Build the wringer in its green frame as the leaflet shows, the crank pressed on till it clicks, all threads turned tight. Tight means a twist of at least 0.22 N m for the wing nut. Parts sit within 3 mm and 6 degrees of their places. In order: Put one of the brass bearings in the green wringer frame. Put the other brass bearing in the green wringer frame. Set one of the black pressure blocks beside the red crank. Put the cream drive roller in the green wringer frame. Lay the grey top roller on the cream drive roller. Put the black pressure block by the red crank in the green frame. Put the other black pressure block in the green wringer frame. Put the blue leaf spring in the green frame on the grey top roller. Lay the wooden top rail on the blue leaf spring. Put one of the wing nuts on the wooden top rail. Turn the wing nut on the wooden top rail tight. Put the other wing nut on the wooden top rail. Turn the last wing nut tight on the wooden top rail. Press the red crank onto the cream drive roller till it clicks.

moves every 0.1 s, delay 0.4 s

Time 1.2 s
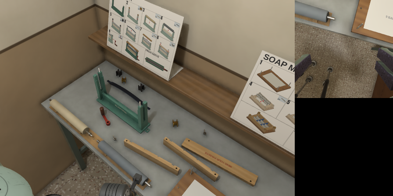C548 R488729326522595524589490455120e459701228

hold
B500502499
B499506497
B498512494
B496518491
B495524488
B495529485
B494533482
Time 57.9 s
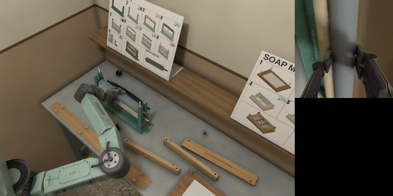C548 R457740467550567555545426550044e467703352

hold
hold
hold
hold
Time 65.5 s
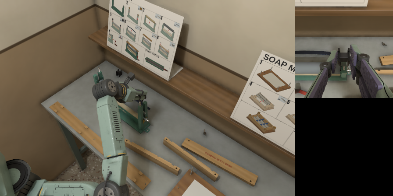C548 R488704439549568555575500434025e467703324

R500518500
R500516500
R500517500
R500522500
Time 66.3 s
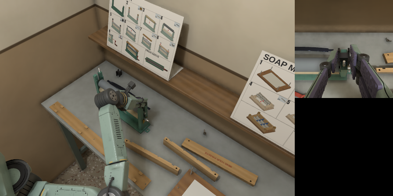C548 R488718439549568555575500434025e468709322

R500506501
hold
hold
R499501500500500500517
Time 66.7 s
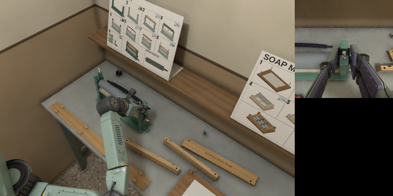C548 R488728438549568555575500434025e469715320

hold
hold
hold
hold
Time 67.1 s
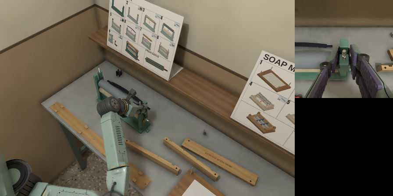C548 R488729439549568555575500434025e469716320

hold
hold
hold
R497495497500500500510
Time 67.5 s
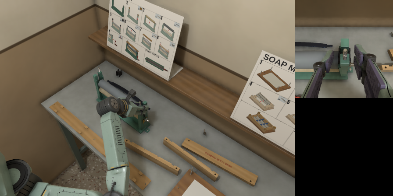C548 R487729439549568555575500434042e469716320

R494490493
R490485488
R487482486
R481483492500501500500
R477485501500503500500
R478491514500504500500
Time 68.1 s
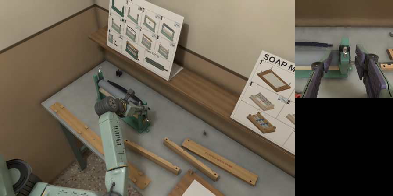C548 R486726437549568555575500434051e468715319

R482496523500504499500
R488499531500505499500
R494498534500505499500
R498498531500504500500
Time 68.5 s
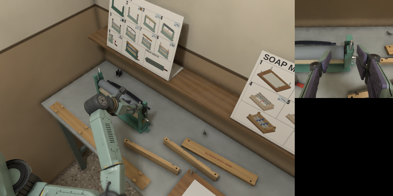C548 R477719435550567554573500432052e468710318

R500499524501503500500
R501499514
hold
hold
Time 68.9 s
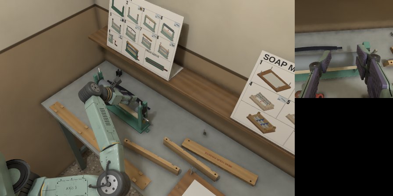C548 R473718448555567550568499427052e468703333

R500500500
hold
B500505500
B499513500
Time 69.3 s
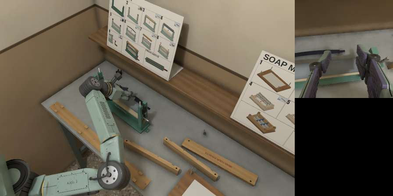C548 R473718453556566550567500425052e468701340

B498522500
B498529500
B497534500
B497536500
B497534501
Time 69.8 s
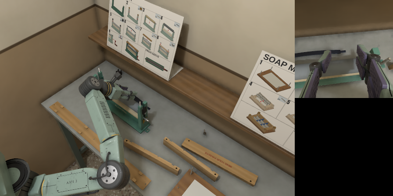C548 R472718454556566550567500426052e467702342

B498529501
B498523500
B499515499
hold
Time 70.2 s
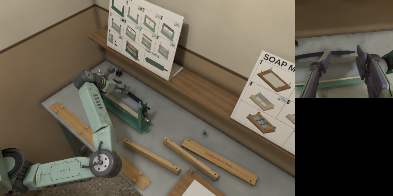C548 R464718466556566550567500426052e458702353

hold
hold
hold
hold
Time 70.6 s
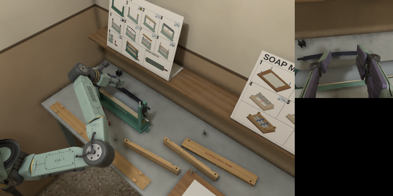C548 R457718474556566550567500426052e452702361

hold
R500500502
R497502512500502500500
R493505525500504499500
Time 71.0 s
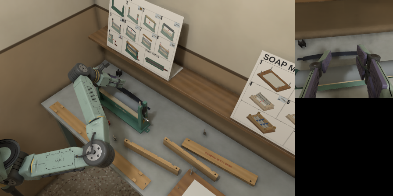C548 R457718474556566550567500426052e452702361

R490507539499506499500
R487509548499508499500
R485508550500508499500
R484508549500508499500
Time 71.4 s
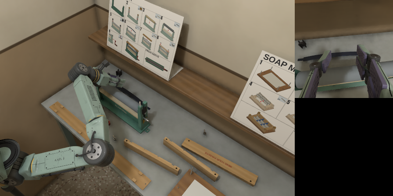C548 R457719476556566549566500425052e452701363

R485508546499508498500
R484511545500507498500
R485515540501505499500
R486518533501505499500
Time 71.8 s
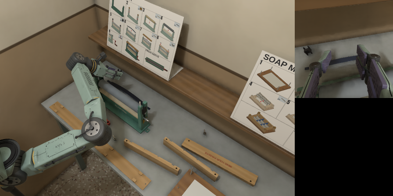C548 R452722495562566543558498419052e447698386

R486523530501504498500
R486527529502504498500
R488530527502504499500
R488531526502504499500
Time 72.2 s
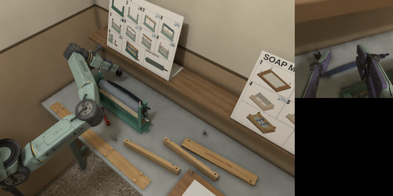C548 R446727514567566535549497413052e436699408

R488536528503504499500
R487539529503504499500
R491531523502503499500
R494520515
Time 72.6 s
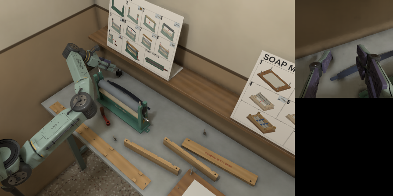C548 R440738526570564532543497410052e427705421

R498509506
R499503502
hold
hold
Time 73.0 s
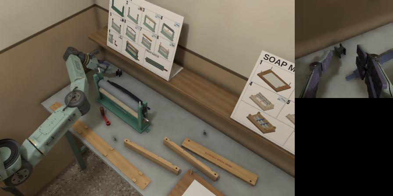C548 R435752537573562529538499407052e415714433

R506506503500502500500
R512513506500503500500
R518520508500503500500
R520523509500503500500
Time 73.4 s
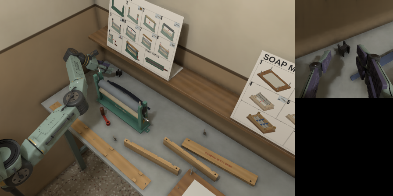C548 R434754539573562530538500407052e414715434

R521521508501503500500
R517519507
R514514505
R509510504
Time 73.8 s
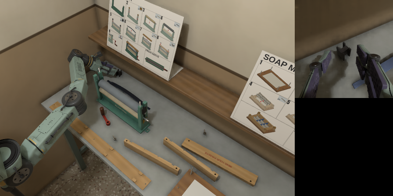C548 R440760542574562526534500406052e411718436

R505505502500500500500
hold
R500500500
hold
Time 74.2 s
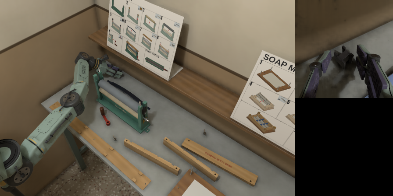C548 R447768544575562525532500405052e406724439

R500500500500500500460
R500500500500500500460
R500500500500500500460
R500500500500500500460
R500500500500500500461
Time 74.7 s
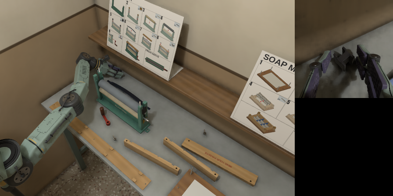C548 R448769545575562525532500405052e406724439

hold
hold
hold
hold
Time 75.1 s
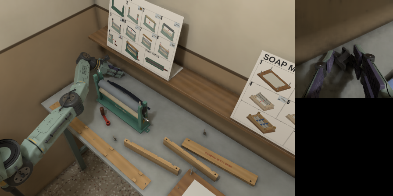C548 R448769545575562525532500405038e406724439

hold
R500487500
R498476498500499500500
R490477491500495500500
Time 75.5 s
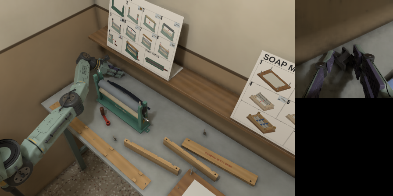C548 R448769545575562525532500405037e406724439

R481487483500490500500
R476492477500487500500
R472494472499485500500
R467495468499483500500
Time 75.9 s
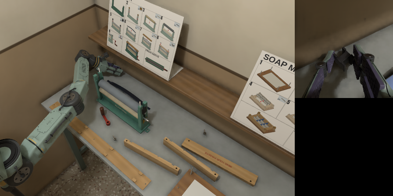C548 R447762544574562526533500406037e407722438

R465498466499482501500
R465500466499482501500
R463501465499481501500
R462502464499481501500
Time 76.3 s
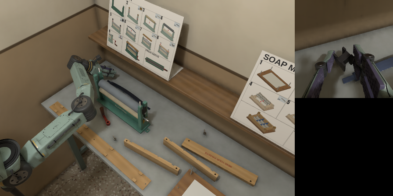C548 R436759533568561541552500414037e424716426

R461503463499480501500
R461503464500480500500
R461503464500480500500
R465506467499482501500
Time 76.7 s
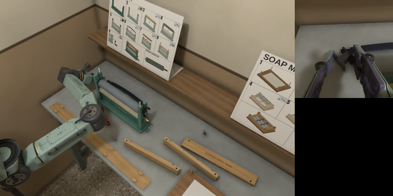C548 R420758519554561558573500432037e437713411

R478516479499488501500
R490523492e503511496
R497521499e501509501
R499514499e501506500
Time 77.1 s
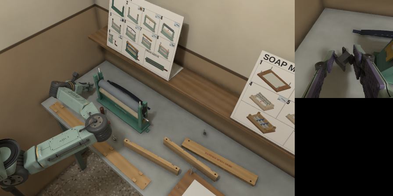C548 R404759503536561571589499455037e445713398

R500507499500499500500
R500502500
hold
hold
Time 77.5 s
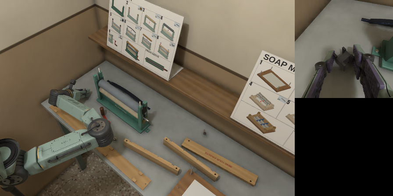C548 R400767500530562573592500461037e447717394

R500500500500500500515
hold
hold
hold
hold
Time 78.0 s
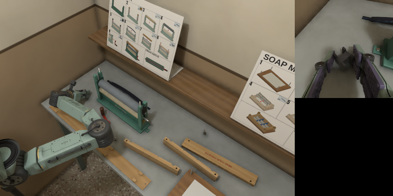C548 R400768499530562573593500462037e447718394

hold
hold
hold
R498495496
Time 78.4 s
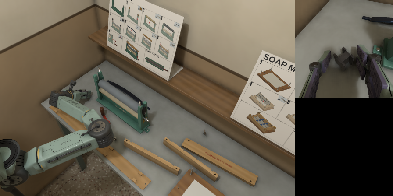C548 R400768499530562573593500462052e447718394

R496489491
R495483486
R494480483500499500500
R497479483499492500500
R504481484498483500500
R510484486497475501500e512484442
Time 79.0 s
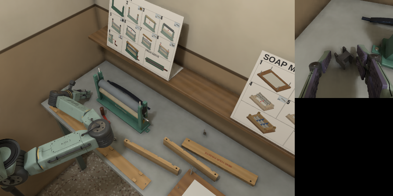C548 R399766498530561573593500462052e448716393

R512485488496471501500
R513486490497471500500
R513487491498472500500
R512488492498476501500
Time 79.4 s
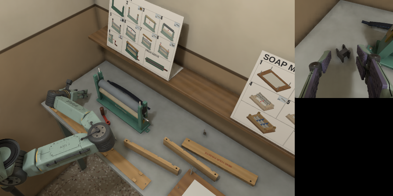C548 R398758490521563575596499474052e451711382

R509489495499482501500
R505493498500489501500
R502498499
hold
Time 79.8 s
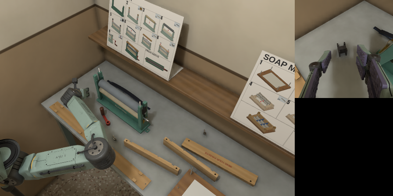C548 R404752486490567574599499515052e452703361

hold
R498507506500500500488
R496514512500499500500
R494520518
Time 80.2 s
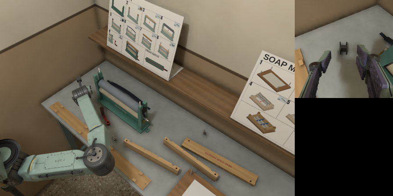C548 R406749484476567570595500532052e453704356

R493523521
R494524520
R494521517
R496515513500500499500
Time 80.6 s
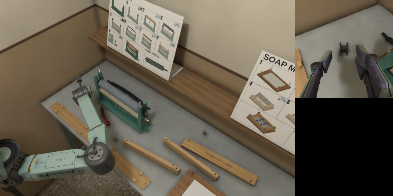C548 R405752486476567570595500532045e453705359

R497511509
R498506505500500500500
hold
hold
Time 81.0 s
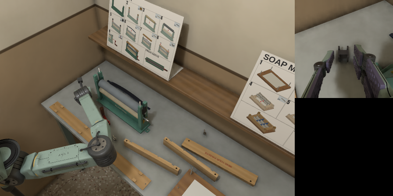C548 R402762495475567570595500533040e453710369

hold
hold
R500500500500500500460
hold
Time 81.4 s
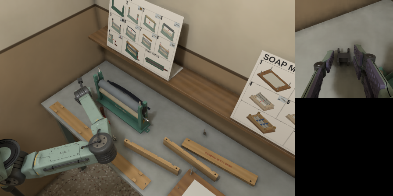C548 R401765497476567570594500533040e453711373

hold
hold
hold
hold
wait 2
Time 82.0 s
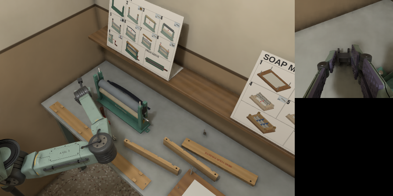C548 R401765497476567570594500533027e453711372

hold
hold
R501487500
R501474500500501500500
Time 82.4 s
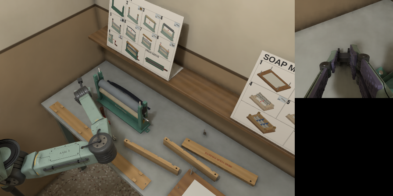C548 R401765497476567570594500533025e453711372

R504466499500507500500
R508464499500514500500e493467496
R511462499500518500500
R512462499500519500500
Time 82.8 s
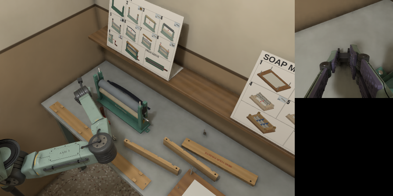C548 R402763497476567570594500533025e453710372

R511463499500519500500e495484502
R511463500500520500500e499498507
R512464500500520500500e498499511
R513465499500519500500e496496512
